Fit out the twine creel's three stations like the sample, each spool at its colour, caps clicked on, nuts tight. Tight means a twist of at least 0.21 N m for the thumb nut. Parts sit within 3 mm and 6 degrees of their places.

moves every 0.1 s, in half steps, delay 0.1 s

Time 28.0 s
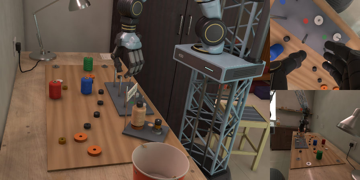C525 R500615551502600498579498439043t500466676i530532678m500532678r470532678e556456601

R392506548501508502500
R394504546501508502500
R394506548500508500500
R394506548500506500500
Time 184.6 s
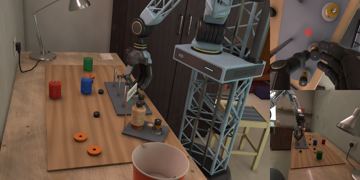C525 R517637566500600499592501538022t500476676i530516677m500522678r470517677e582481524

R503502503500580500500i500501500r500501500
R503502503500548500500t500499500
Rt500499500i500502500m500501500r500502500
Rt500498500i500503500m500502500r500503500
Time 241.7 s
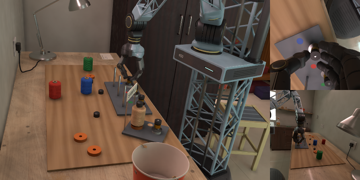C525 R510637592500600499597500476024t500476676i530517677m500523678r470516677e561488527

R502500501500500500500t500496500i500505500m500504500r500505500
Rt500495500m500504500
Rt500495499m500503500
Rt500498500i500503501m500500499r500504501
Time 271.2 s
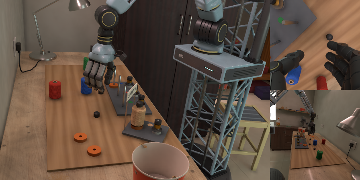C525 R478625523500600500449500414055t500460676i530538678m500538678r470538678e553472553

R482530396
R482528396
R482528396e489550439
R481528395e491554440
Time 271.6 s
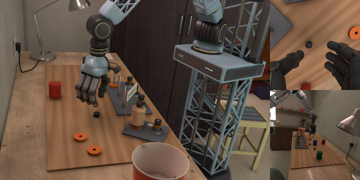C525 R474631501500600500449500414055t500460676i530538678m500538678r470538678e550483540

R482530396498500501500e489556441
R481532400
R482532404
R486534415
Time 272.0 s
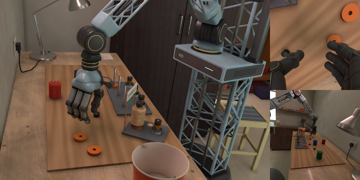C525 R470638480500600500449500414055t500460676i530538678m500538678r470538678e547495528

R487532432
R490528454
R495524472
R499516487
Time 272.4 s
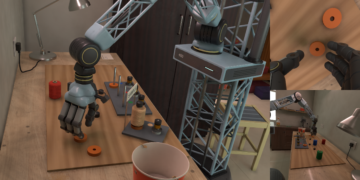C525 R468644469500600499449499414055t500460676i530538678m500538678r470538678e544504522

R499506496
hold
hold
hold
R501508502
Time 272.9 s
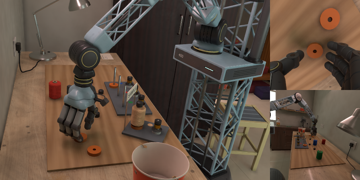C525 R468645469499600499449499414055t500460676i530538678m500538678r470538678e544505522

R501516502
R502522501
R500520500
R500514500
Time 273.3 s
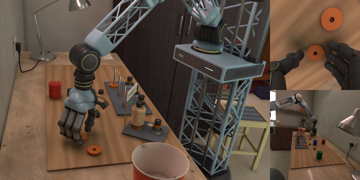C525 R468649469499600499449499414055t500460676i530538678m500538678r470538678e543507521

R499510502t500502500i500499500m500499500r500499500
Rt500505500i500495500m500495500r500495500
R500504500i500492500m500492500r500492500
R500502500t500505500i500495500m500496500r500496500
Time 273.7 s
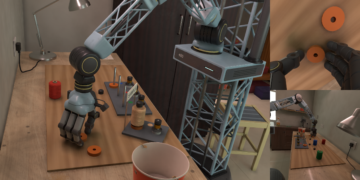C525 R468650469499600499449499414048t500463676i530534678m500534678r470534678e543507521

Rt500505500i500495500m500496500r500496500
Rt500505500i500496500m500496500r500496500
Rt500505500
Rt500502499i500501500m500501500r500501500
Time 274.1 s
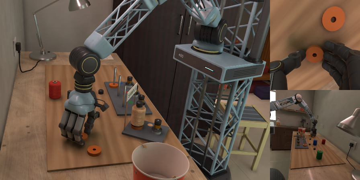C525 R468650469499600499449499414043t500465676i530528678m500531678r470529678e543508521

Rt500505499i500500499m500499500r500501500
Rt500506498i500499499m500498499r500500499
R500498500r500499500
R500494500i500498500m500496499r500498500
R500482500
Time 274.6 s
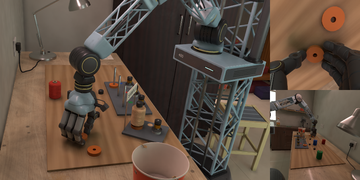C525 R468650469499600499449499414042t500467675i530528677m500532678r470529677e543507521

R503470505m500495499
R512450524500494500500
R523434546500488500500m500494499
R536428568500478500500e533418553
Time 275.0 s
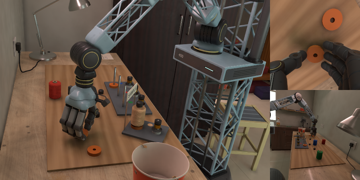C525 R469644471499600499451499413042t500468675i530527677m500532678r470528678e545503523

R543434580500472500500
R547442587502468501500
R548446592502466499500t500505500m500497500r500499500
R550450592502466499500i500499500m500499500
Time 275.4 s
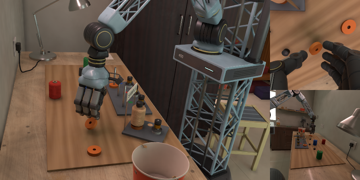C525 R479629488498600498470498405034t500470674i530527677m500527677r470528678e553481540

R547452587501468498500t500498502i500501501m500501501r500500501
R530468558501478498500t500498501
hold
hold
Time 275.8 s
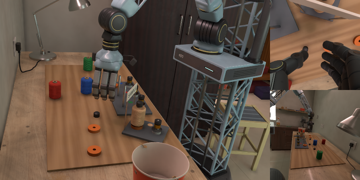C525 R487621503499600497489497401035t500470676i530528678m500528678r470528678e557471551

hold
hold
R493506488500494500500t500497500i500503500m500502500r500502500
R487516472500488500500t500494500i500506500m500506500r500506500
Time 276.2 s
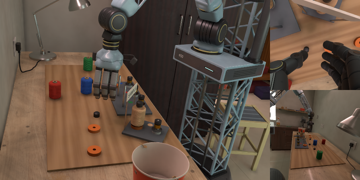C525 R487621502500600498489498401035t500470676i530528678m500528678r470528678e557472551

R480534459500478500500t500491500i500509500m500509500r500509500
R477550454500468500500t500492500i500508500m500508500r500508500
R475560454500462500500
R477562456500462500500
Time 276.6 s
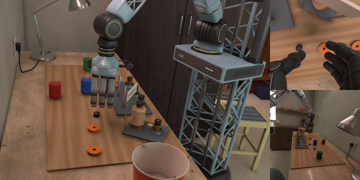C525 R483627495500600498504498400050t500463676i530536678m500536678r470536679e551478546

R481560462499464502500
R484556467499470502500
R489544478498480501500
R494530490498490499500
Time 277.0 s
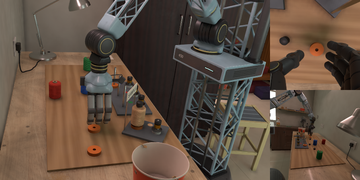C525 R479641486501600499531499405055t500460676i530538678m500538678r470538679e540490539

R499514498
R500504500
hold
hold
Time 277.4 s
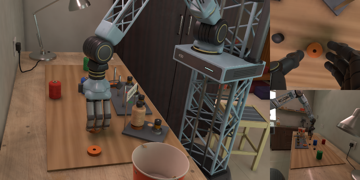C525 R478644486501600499533498406055t500460676i530538678m500538678r470538679e539492539

R499508502
R499516504
R499522504
R499522502
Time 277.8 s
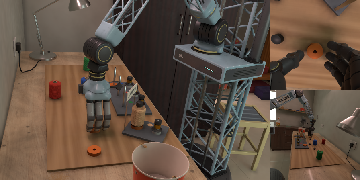C525 R478646486501600498533498406055t500460676i530538678m500538678r470538679e538493538

R500518500
R500512500t500502500i500498500m500498500r500497500
Rt500505500i500495500m500495500r500494500
R500502500
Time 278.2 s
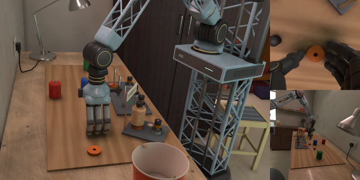C525 R478650486501600498533498406053t500461676i530537678m500537678r470537679e537495538

Rt500505500i500495500m500495500r500494500
Rt500505500i500495500m500495500r500495500
Rt500505500i500495500m500495500
Rt500502500i500499500m500499500
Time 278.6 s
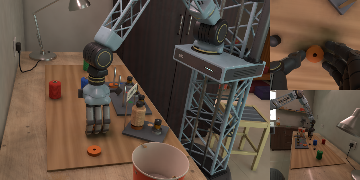C525 R478650486501600498533498406043t500466676i530531678m500532678r470530678e537495538

Rt500504499i500499500m500498499r500498499
Rt500506498i500499499m500497499r500498499
hold
R499498502t500506499i500498500m500495499r500497500
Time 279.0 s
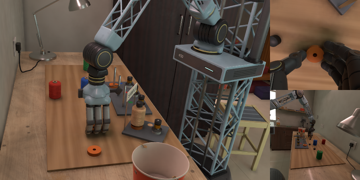C525 R478650486501600498533498406041t500467675i530529678m500532678r470527678e537495538

R499492502t500505499i500499500
R502482501m500494499
R502468501i500499500m500493499
R503440505e529464514
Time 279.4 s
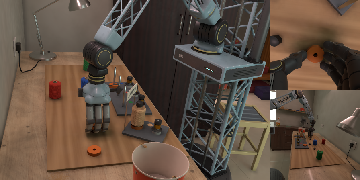C525 R478648486501600498533498406041t500468675i530528677m500532678r470525678e538492539

R507412514500502500500e540446527
R515398529
R523400546502504501500
R531412562502504501500
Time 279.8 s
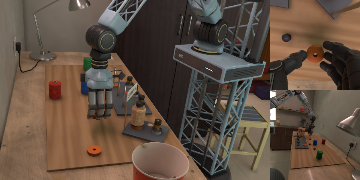C525 R480630490500600498532498405041t500468675i530527678m500532679r470525678e547479547

R540424573501504498500
R546438585501504498500
R546450591502506499500
R551462596
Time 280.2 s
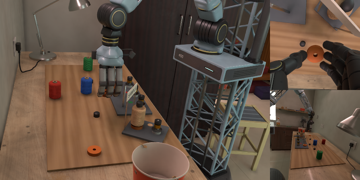C525 R489615506500600498529498404041t500468675i530527678m500532679r470525678e558466561

R553470597502504499500
R553484597501504498500
R548498592501504498500
R537522572
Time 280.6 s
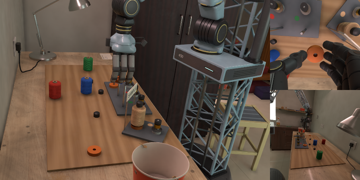C525 R499610523500600498527498404041t500468675i530527678m500532679r470525678e566459572

R524538548502502499500
R512542524
R504532507
R501516502
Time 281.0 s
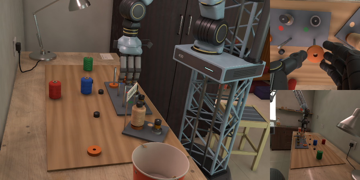C525 R504616534500600498525498403041t500468675i530527678m500532679r470525678e567457575

hold
R500500500
hold
hold
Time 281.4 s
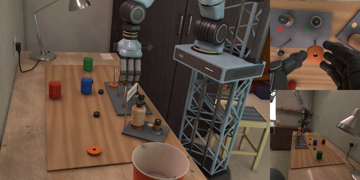C525 R505618534501600499525499403041t500468675i530527678m500532679r470525678e565458574

hold
R500502500
R500506500e500502492
R500510500e499504489
R500512500
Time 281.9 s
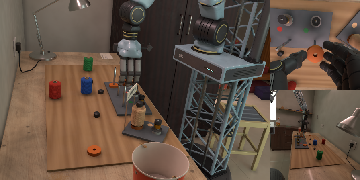C525 R505619534501600499525499403041t500468675i530527678m500532679r470525678e565459573

R499512502
R499510502
R500508500
R500506500
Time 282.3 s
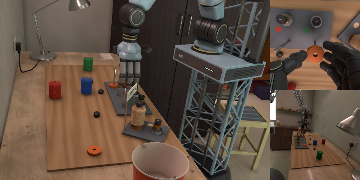C525 R505621534501600499525499403041t500468675i530527678m500532679r470525678e564460571

hold
Ri500499500m500492498
hold
R500502500
R500514500
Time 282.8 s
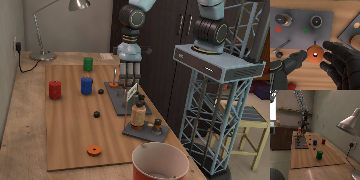C525 R505622534501600499525499403040t500468675i530527677m500532679r470525678e563460571

R500530500
R498542499
R500548500
R500550500
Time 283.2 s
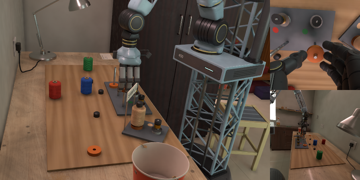C525 R504628534501600499525499403040t500468675i530526677m500532679r470525678e558463567

R500552500
R500552500
R500548500
R500542500
